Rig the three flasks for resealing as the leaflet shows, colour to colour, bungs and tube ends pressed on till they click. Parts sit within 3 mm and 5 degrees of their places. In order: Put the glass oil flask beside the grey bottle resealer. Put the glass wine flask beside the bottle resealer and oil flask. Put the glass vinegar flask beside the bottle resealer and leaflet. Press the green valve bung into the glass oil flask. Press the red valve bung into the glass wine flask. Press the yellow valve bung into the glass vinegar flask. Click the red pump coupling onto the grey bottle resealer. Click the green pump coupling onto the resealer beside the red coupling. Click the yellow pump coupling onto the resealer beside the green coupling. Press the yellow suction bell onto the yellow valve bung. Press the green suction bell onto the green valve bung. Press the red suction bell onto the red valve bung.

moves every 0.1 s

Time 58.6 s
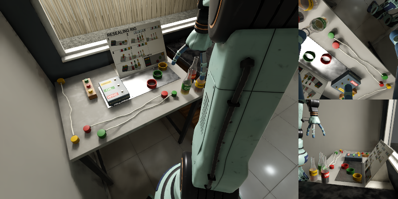C550 R545593380499600500431500428142t500418647i571541647m429541647e529509297 E454550

hold
R500497500
R499490501e501489500
R499484501e501481500
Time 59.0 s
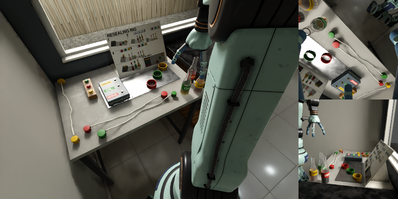C550 R545592380499600500431500428142t500418647i571541647m429541647e529511297 E454550

R499486501e502480500
R499497500e501490501
hold
hold
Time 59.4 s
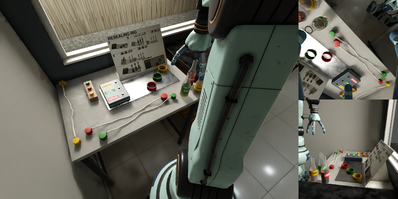C550 R545594380499600500431499428142t500418647i571541647m429541647e530509297 E454550

hold
hold
R499500501
B506500496
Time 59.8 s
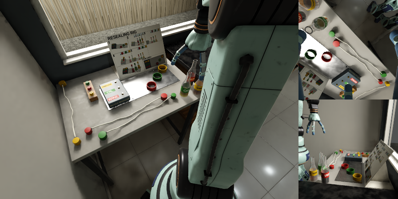C550 R545593380499600500431499428142t500418647i571541647m429541647e530509297 E454550

B517500487
B531499475
B545498465
B555497458
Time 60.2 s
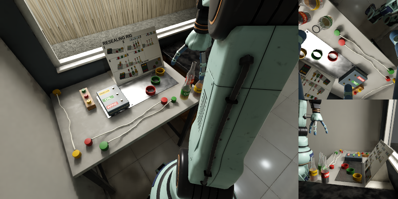C550 R545593380499600500431500428142t500418647i571541647m429541647e531509295 E454550

B559497455
B561497453
B558497455
B553497459
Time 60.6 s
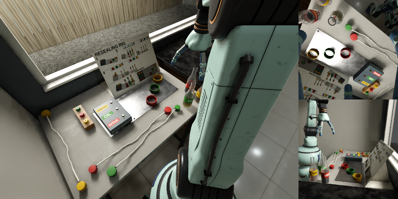C550 R545593380499600500431499428142t500418647i571541647m429541647e532509295 E454550

B544497465
B531498475
B517500486
hold
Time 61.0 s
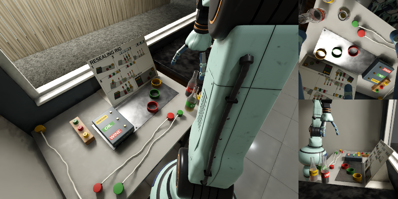C550 R545594380499600500431499428142t500418647i571541647m429541647e530509296 E454550

hold
hold
hold
hold
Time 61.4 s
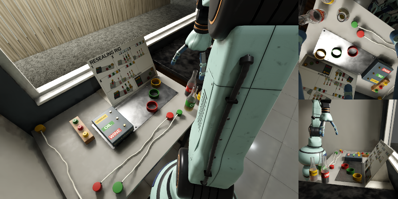C550 R545593380499600500431499428142t500418647i571541647m429541647e529509297 E454550

hold
hold
hold
hold
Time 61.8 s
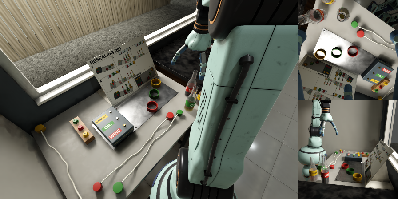C550 R545593380499600500431499428142t500418647i571541647m429541647e529509297 E454550

E501500
E517505
E545514
E577524
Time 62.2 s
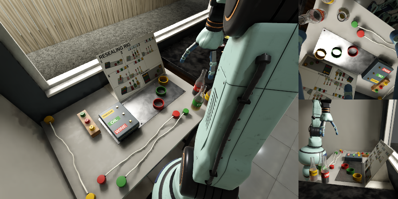C551 R560593375499600500423499436142t500418647i571541647m429541647e536508294 E460552

E597530
E595529
E572522
hold
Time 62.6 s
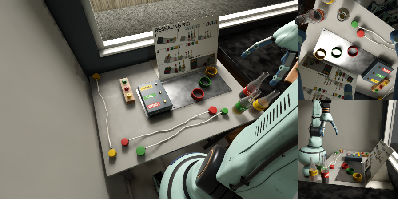C558 R608591344499600500405500468142t500418647i571541647m429541647e556506278 E481558

hold
hold
hold
hold
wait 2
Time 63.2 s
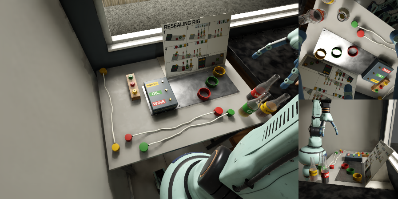C559 R612591341499600500404500472142t500418647i571541647m429541647e558506276 E483559

R503508499t500512500i490494500m510494500
R508517497
R513529495t500510499i491495499m509495499
R518539493t500507499i491495499m509495499
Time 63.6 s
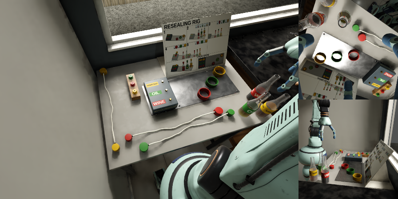C559 R616600339499600500404499472122t500431647i560534647m440534647e560507278 E483559

R519544492t500506500i490495500m510495500
R519543492500500499500t500505500i490494500m510494500
R515534494t500506500i489494500m511494500
R509522496t500507500i490494500m510494500
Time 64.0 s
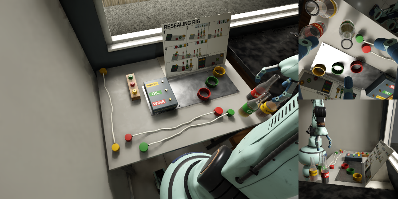C559 R623616336499600500404499472097t500439646i547527647m453527647e568510284 E483559

R504511498t500508500i490494500m510494500
Rt500509500i490494500m510494500
Rt500509500i490494500m510494500
Rt500509500i490494500m510494500
